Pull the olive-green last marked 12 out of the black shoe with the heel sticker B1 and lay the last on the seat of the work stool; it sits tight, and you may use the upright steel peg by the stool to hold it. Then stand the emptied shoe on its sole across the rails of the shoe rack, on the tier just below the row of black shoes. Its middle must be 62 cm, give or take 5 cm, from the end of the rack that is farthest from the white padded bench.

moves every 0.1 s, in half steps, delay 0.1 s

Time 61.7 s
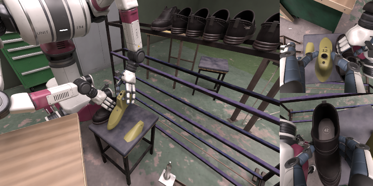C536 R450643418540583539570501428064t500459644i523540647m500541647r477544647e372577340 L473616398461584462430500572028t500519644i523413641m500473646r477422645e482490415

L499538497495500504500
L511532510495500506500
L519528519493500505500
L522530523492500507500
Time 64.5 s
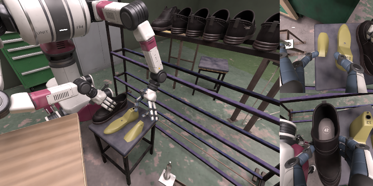C536 R450643418540583539570501428064t500459644i523540647m500541647r477544647e372577340 L502642389457580459430499572041t500530645i523397629m500471646r477397629e495523419

L500528496
L500508500
L500500500501500498500
hold
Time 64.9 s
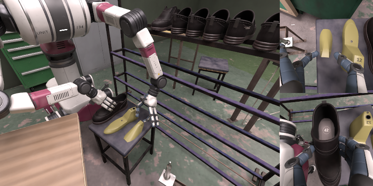C536 R450643418540583539570501428064t500459644i523540647m500541647r477544647e372577340 L502646389458581459430500572041t500530645i523397629m500471646r477397629e494527419

L500500500
L500502500
L499514497
L499526497
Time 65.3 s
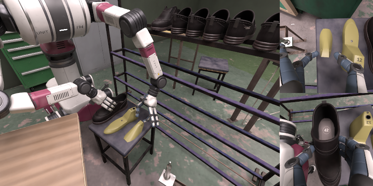C536 R450643418540583539570501428064t500459644i523540647m500541647r477544647e372577340 L502647388458581459430500572041t500530645i523397629m500471646r477397629e494528418

L498530499
L498528499
L496530498
L496526498
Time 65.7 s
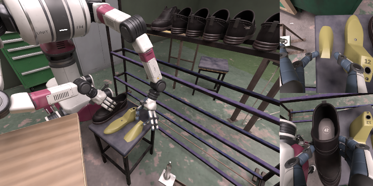C536 R450643418540583539570501428064t500459644i523540647m500541647r477544647e372577340 L502654388458581459430500572041t500530645i523397629m500471646r477397629e494535419

L498514499
L500504500
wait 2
Lt500495500m500504500
hold
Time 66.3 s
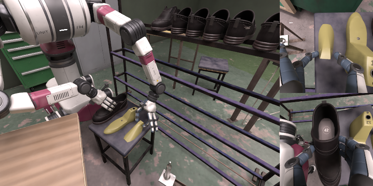C536 R450643418540583539570501428064t500459644i523540647m500541647r477544647e372577340 L502656388458581459430500572040t500530645i523397629m500472646r477397629e494537420

Lt500495500m500504500
Lt500495500m500504500
Lt500495500m500504500
Lt500495500m500504500
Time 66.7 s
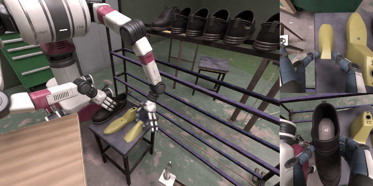C536 R450643418540583539570501428064t500459644i523540647m500541647r477544647e372577340 L502656388458581459430500572030t500524645i523397629m500476647r477397629e494537420

Lt500492497i500502501m500512496r500502501
Lt500480492i500505504m500530487r500506505
Lt500470485i500506505m500545474r500506505
Lt500468483i500506505m500547471r500506505
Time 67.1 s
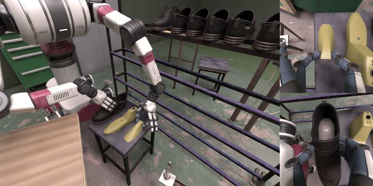C536 R450643418540583539570501428064t500459644i523540647m500541647r477544647e372577340 L502656388458581459430500572025t500522644i523402633m500479646r477402633e494536420

Lt500466481i500506505m500548469r500506505
Lt500466481i500507505r500507505
Lt500466481i500507504m500549467r500507504
Lt500465481i500507504r500507504
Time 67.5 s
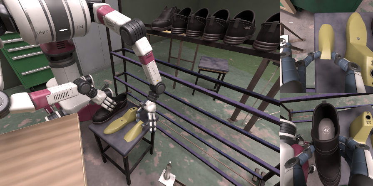C536 R450643418540583539570501428064t500459644i523540647m500541647r477544647e372577340 L502656388458581459430500572025t500521644i523409638m500478646r477409638e494536420

Li500507504r500507504
L500498500i500507504r500507504
L500492500i500507504m500550466r500507504
L500486500i500507503r500507503
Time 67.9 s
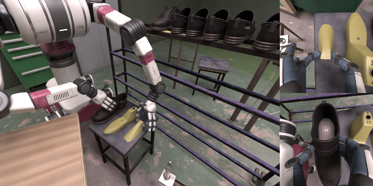C536 R450643418540583539570501428064t500459644i523540647m500541647r477544647e372577340 L502655388458581459430500572025t500521644i523417643m500478646r477417643e494536420

L500482500
L500484500
hold
hold
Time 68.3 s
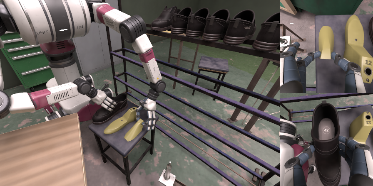C536 R450643418540583539570501428064t500459644i523540647m500541647r477544647e372577340 L502652388458581459430500572024t500521644i523422644m500479646r477422645e494533419

hold
hold
L497476501499500502500
L496454503496500503500e511454501
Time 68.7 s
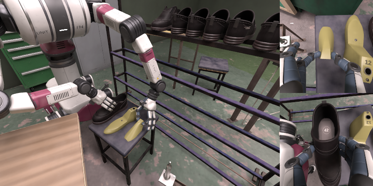C536 R450643418540583539570501428064t500459644i523540647m500541647r477544647e372577340 L502651388458581459430500572024t500521644i523422644m500479646r477422645e494531419

L499442502496500503500
L498444504497500505500
L494444503497502505500
L489446508496502503500
